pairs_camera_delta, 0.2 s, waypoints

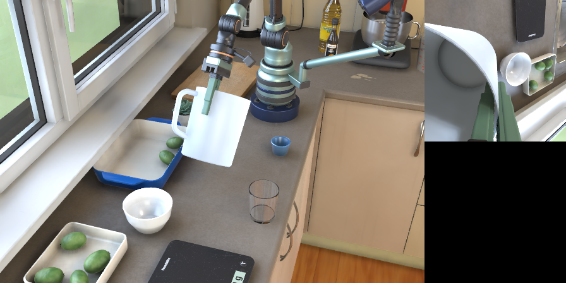R -14 -82 1368, -26 96 7, -45 -6 -89, 3. Camera 939, -1 -83 -55

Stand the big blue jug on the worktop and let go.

position x=+29 y=+21 z=+9 rotation rx=+8.7 ry=+6.3 rz=-5.1 grip=-3
